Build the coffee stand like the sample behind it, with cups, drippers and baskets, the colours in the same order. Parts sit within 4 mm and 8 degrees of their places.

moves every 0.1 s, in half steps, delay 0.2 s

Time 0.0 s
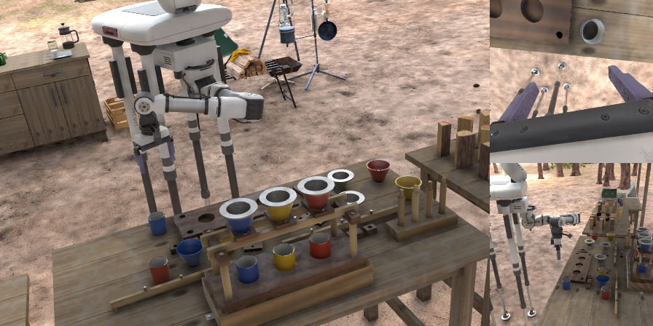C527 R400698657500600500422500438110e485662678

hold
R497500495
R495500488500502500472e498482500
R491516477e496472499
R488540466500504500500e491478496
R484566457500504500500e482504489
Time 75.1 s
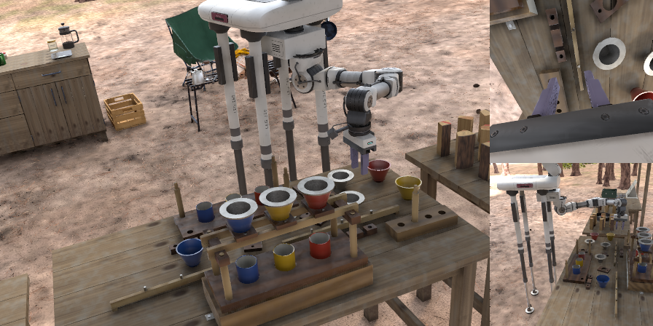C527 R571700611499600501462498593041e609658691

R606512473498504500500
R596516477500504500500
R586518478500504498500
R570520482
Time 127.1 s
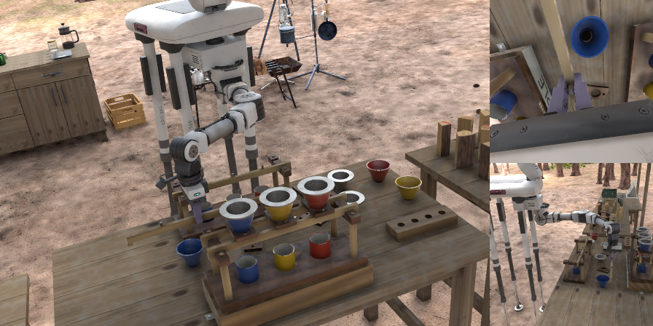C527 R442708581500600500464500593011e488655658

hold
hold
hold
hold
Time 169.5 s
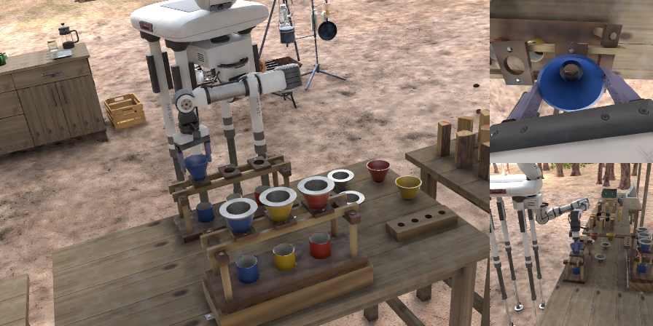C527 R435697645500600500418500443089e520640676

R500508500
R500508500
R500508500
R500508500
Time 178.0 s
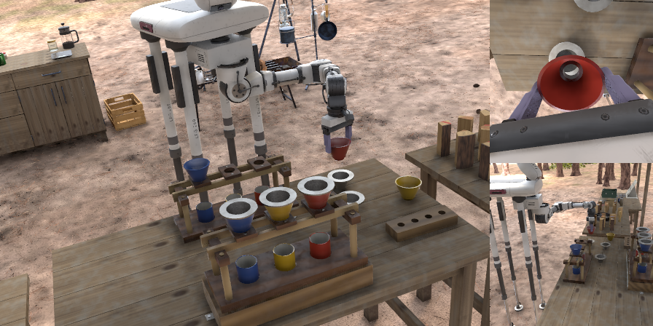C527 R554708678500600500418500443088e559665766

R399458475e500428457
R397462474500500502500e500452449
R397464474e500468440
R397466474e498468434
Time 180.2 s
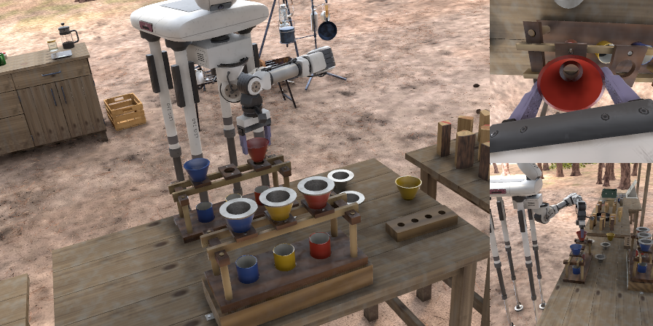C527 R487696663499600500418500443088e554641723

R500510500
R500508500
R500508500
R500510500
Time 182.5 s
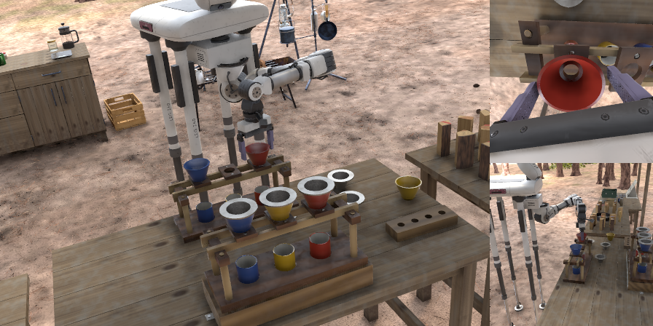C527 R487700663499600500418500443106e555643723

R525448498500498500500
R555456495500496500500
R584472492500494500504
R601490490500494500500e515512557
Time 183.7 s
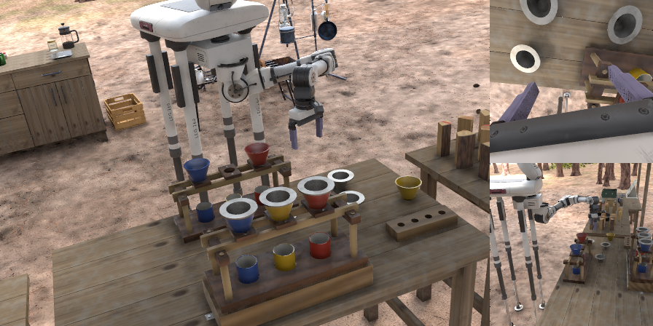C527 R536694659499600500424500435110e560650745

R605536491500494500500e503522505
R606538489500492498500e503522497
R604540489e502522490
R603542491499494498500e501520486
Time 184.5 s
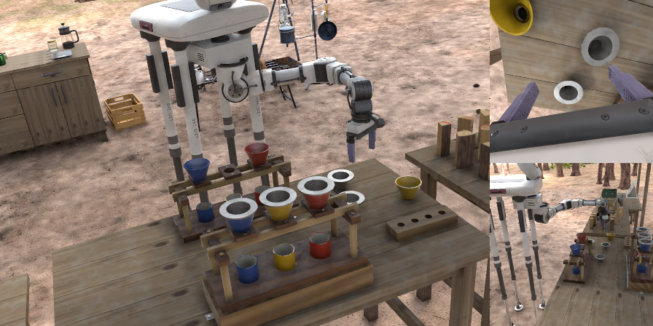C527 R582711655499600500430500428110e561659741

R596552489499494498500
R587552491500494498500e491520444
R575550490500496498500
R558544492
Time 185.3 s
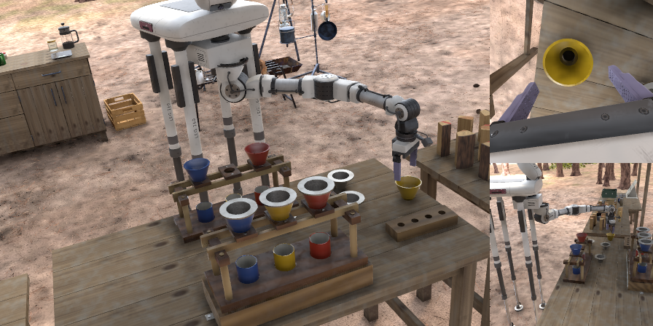C527 R614730652499600500435500424110e557669721

R500502498
R500500498
hold
hold
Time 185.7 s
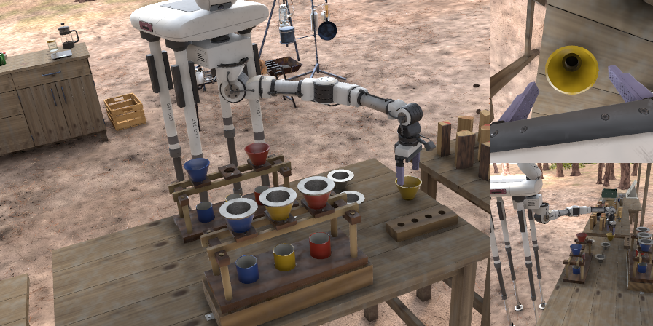C527 R615733651500600500435500424110e557670720

R500506498
R500514498
R500524498500500502500
R500532498
R499534498
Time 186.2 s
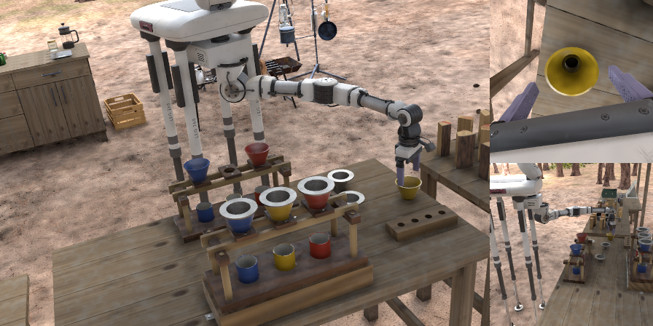C527 R615735651500600500435500424110e556672719

R500530500
R500524500
R500516500500500500474
hold
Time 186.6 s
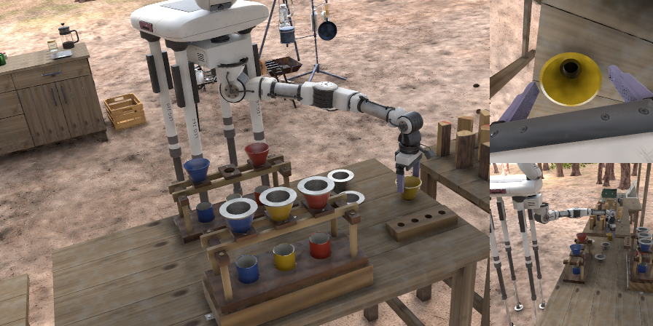C527 R615741651499600500435499424110e555675718

R500502500
R500502500
hold
hold
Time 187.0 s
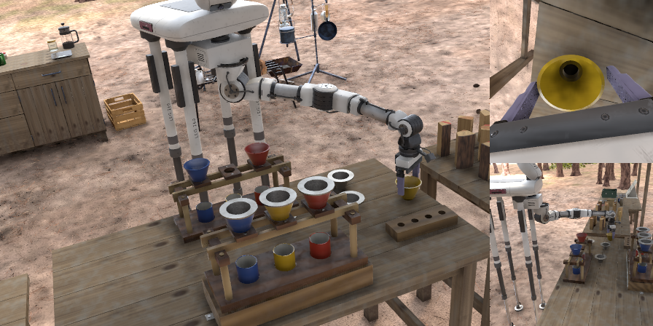C527 R615743651499600500435499424090e555676718

R498488500
R494474499
R482454500500498500500e513468524
R467438502e517462541
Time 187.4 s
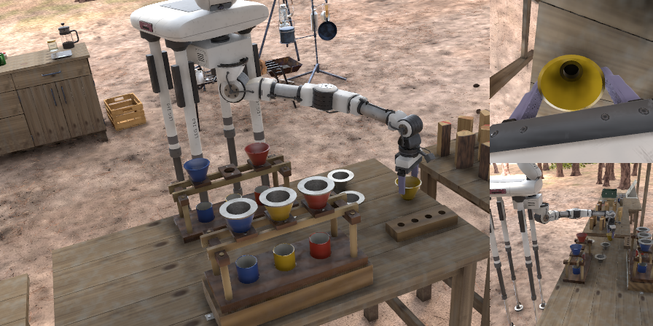C527 R615742651499600500435499424088e556675719

R446428503500496500500
R428426501
R416428500500496502500
R409432500500496502500
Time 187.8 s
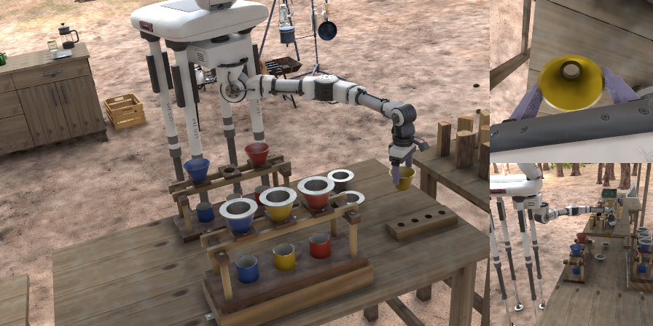C527 R606728651500600500437500423088e559667730

R407434500500496502500e505466538
R405438501501496502500e502462527
R403440501501494502500e500468525
R401444500500494502500e500474516
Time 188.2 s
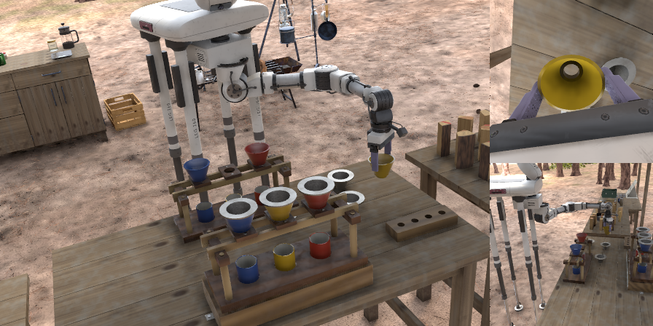C527 R587714651500600499439499421088e560660738

R400444498500494500500e499470514
R397448501e497472503
R397448499500496502500e496470499
R397452499500494502500e495472495
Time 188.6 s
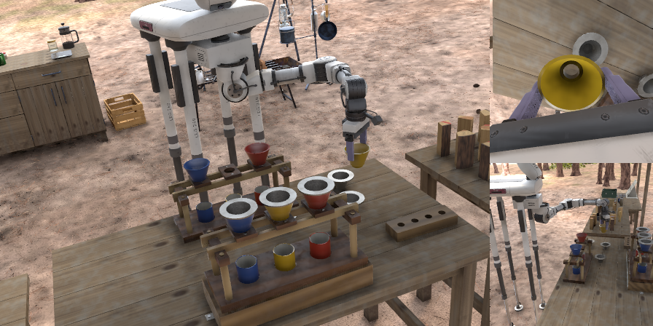C527 R566702652500600500442500418088e560654741

R397452501500494502500e495474488
R395454501500496502500e494474484
R393456498500496502500e491468477
R393458498501494502500e489466470
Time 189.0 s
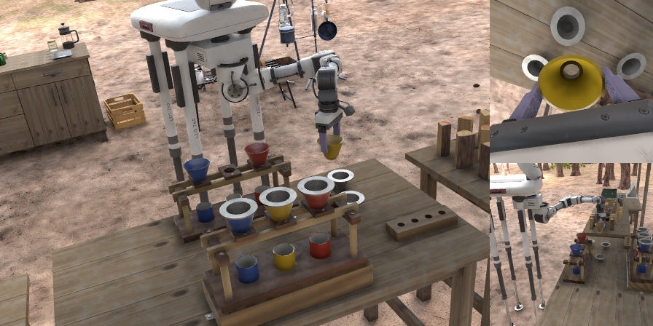C527 R544692652500600499445500416088e559648740

R393462500501494502500e488468466
R391464500500494500500e485468461
R390468502e483468459
R390470502500496502500e481470454
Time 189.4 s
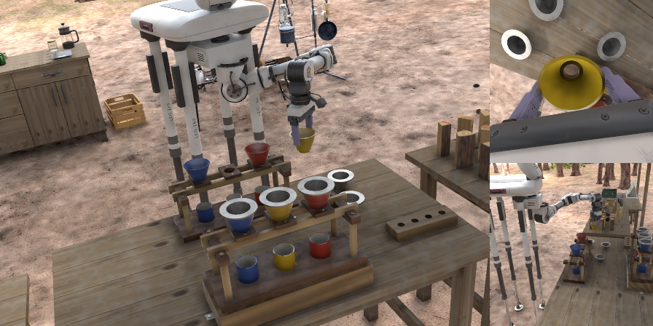C527 R521684652500600500449500414088e556640732

R390474502500494502500e475466451
R389480499500494502500e470466445
R388488501500494500500e467468440
R388494501500494500500e464474436
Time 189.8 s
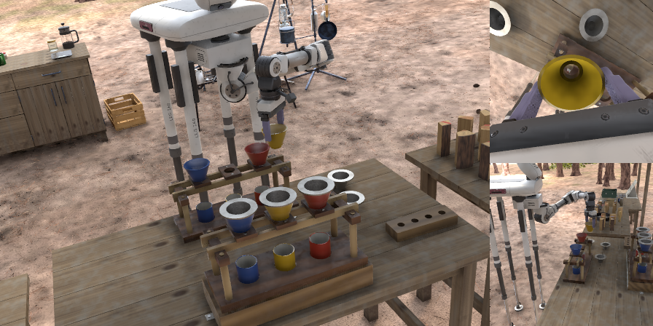C527 R497678653500600499452499412088e551633722

R388508501e466504421
R395522501500496502500e464516419
R413542501500496502500
R436556501500496500500
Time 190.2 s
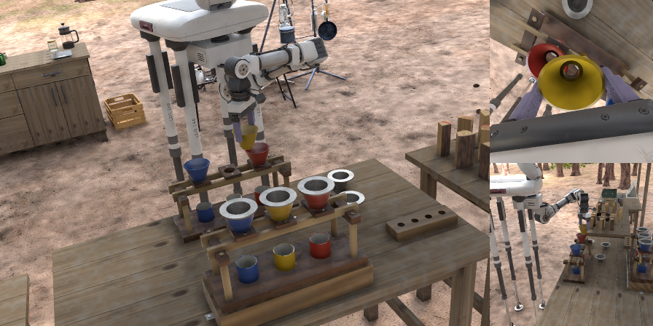C527 R473678653500600500455500411088e543632706

R461560501
R481556501
R494542500
R500528500
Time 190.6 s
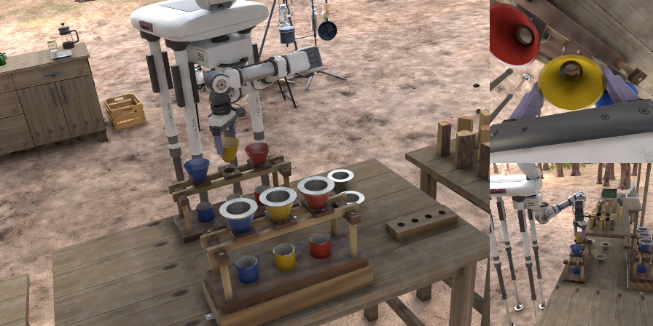C527 R461690653500600500458500409088e540635698

R500514500
hold
hold
hold
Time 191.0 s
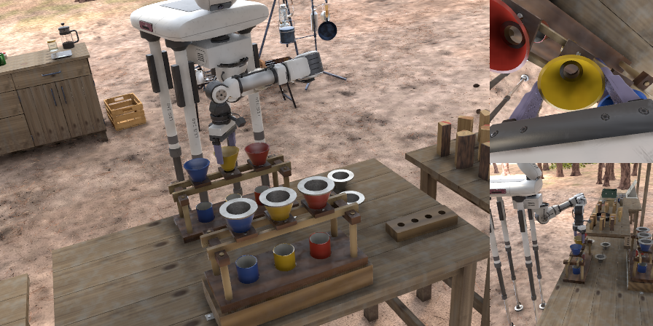C527 R461695653500600500458500409088e540637697

R501500502
R503504505
R503508505502500500500
R501510502
R500512500
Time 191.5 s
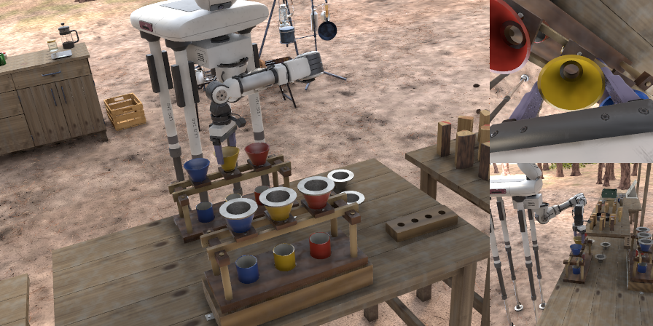C527 R461696654500600500457500409088e540637698

R500512500
R500510500e501498502
R500510500
R500508500
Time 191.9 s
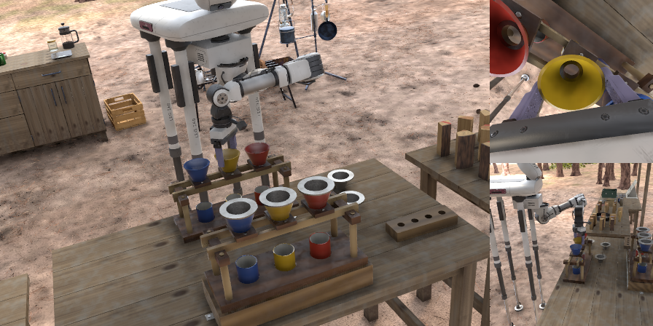C527 R461699654500600500457500409088e540638697

hold
R500502500
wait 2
R500502500500500500518
hold
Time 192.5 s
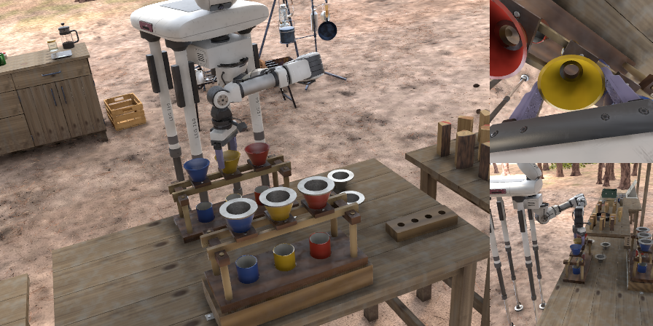C527 R461700654500600500457500409088e541638697

hold
hold
hold
hold
R500494500
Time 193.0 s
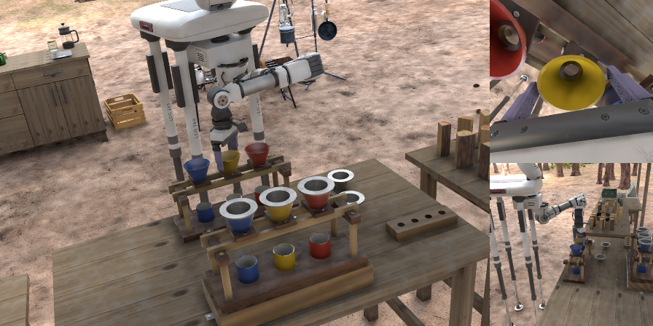C527 R461700654500600500457500409106e541638697

R500482500
R503464497
R510448492
R529440482500500500504
R554442466
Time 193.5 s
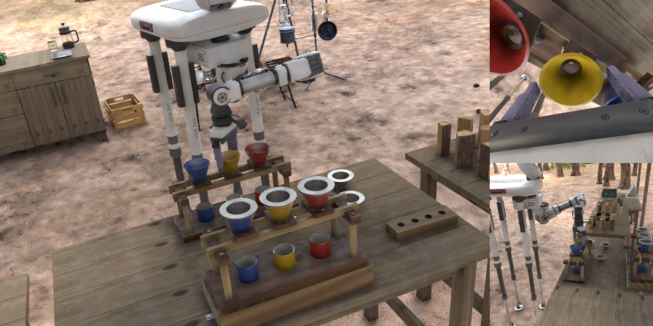C527 R462695653500600500458500409106e540636699

R574458452e516494527
R584482445e518504525
R588508444
R586530445
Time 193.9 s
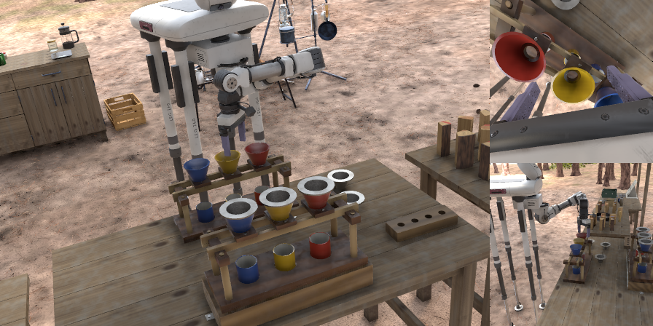C527 R474684645499600500457500409110e544635704

R577550449
R566568457e514536503
R556584464
R547594470
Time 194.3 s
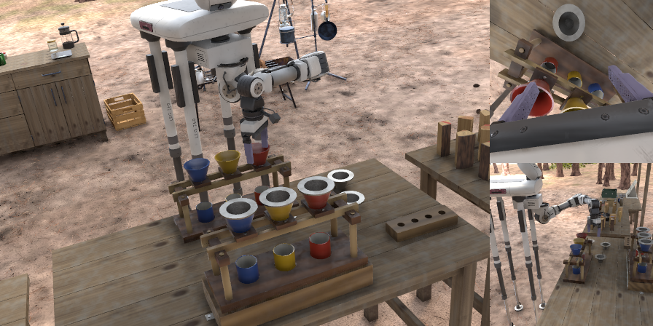C527 R491692634499600500457500410110e547643705

R534600478
R525602483e505546495
R516598487
R510588492
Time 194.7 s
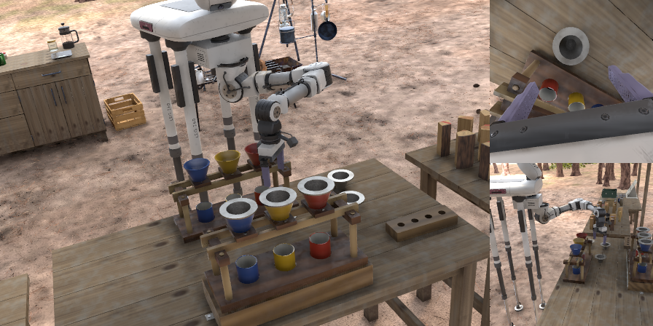C527 R500712628499600500457500409110e549654704

R505578497
R502564499e500528498
R500548500
R500532500
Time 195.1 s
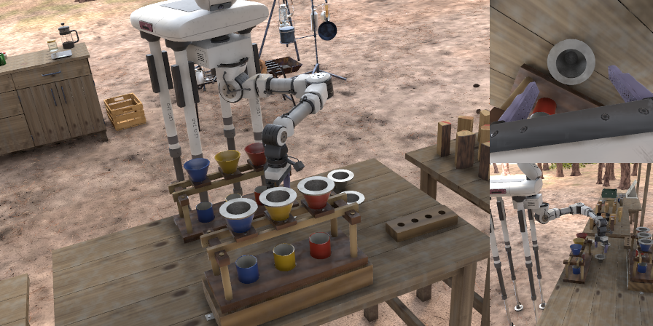C527 R502730627499600500458500409110e549662703

R500518500
R500506500
hold
R500500500
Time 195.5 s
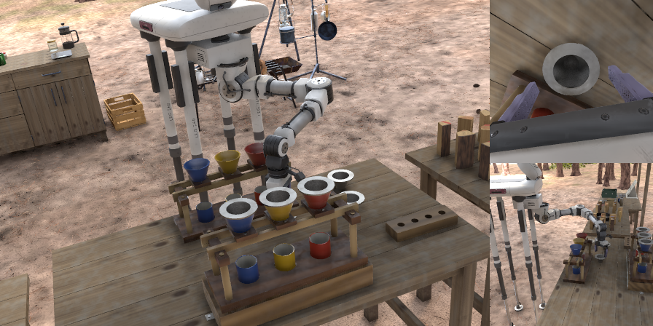C527 R502736627499600500458500409110e549665703

hold
R500504500
R500508500
R500516500498500500500
R500524500
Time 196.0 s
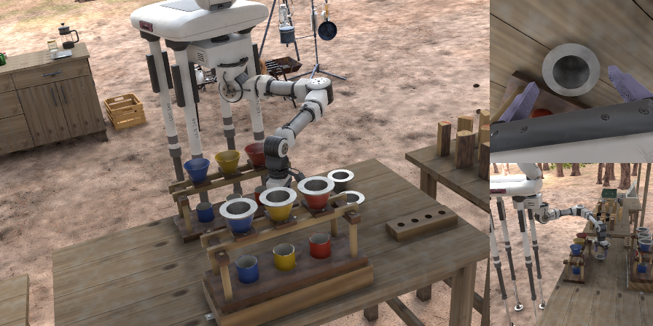C527 R502737627499600500458500409110e549665703

R502528500
R502530500
R500526500
R500518500
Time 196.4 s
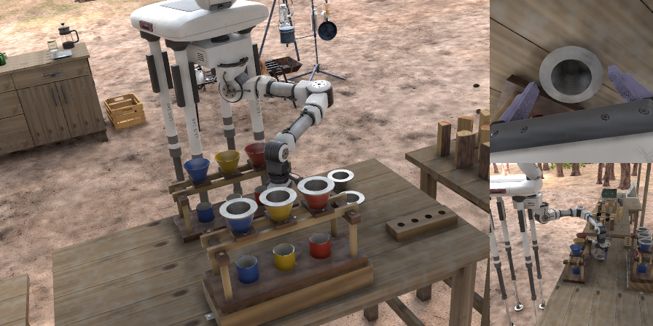C527 R503743627499600499458499409110e549668703

R500510500500500500482
R500506500
hold
hold
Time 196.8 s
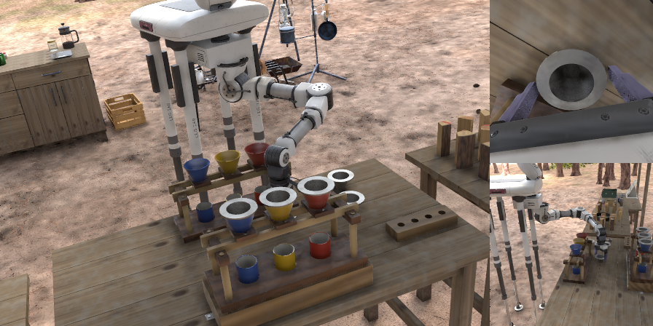C527 R503746627499600499458499409108e549670703

R500500500
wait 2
R500488500e500488500
R500472500e500478498
R500450500e504470499
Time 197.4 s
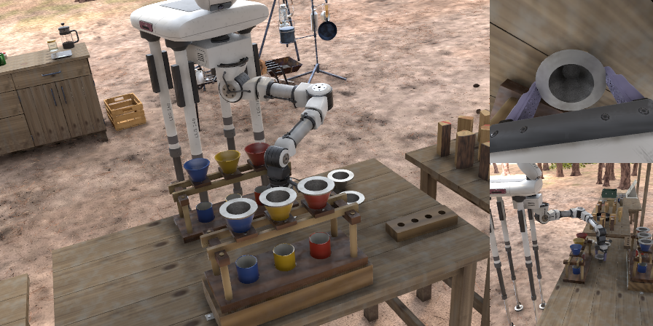C527 R503745627499600499458499409094e549669703

R500434500
R500410498
R500398502e500446506
R495390503e497440503
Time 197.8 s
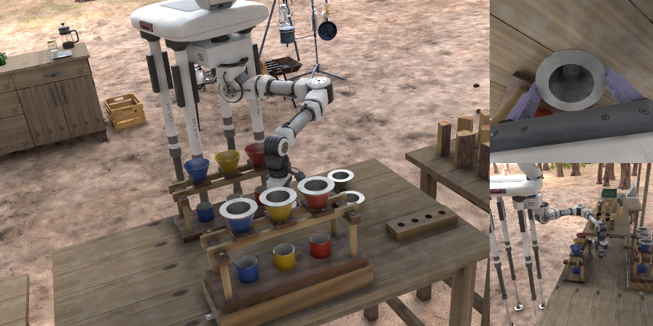C527 R503731627500600499458499409094e549662704

R490390506e495444503
R479394511e493446502
R468400521e493450504
R453408530e489450501
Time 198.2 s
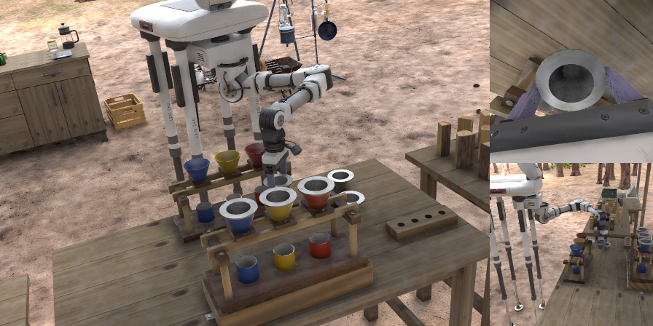C527 R500708628500600499458499409094e549650705

R444416536e487452501
R434424541e484454498
R427432546e483458496
R419444552e482462491
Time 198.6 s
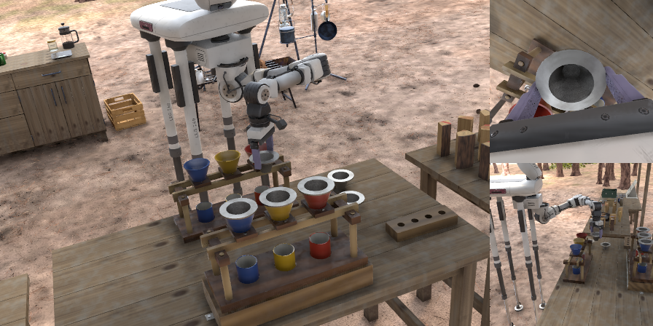C527 R489689636500600499457499409094e546639705

R415456553e479466486
R417472554e477470484
R422490551e478478482
R436514542
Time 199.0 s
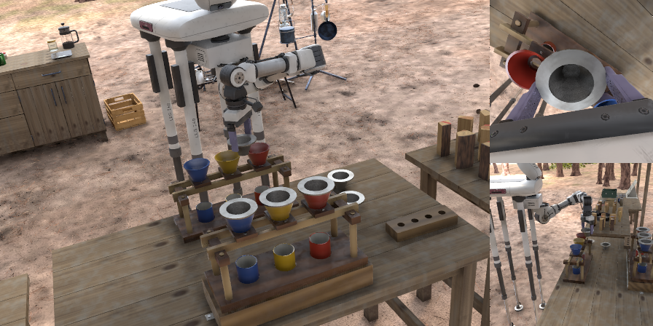C527 R471679647500600499457499409094e542632703

R453534530e492522473
R476548515e503548472
R493552504e507548481
R500542500
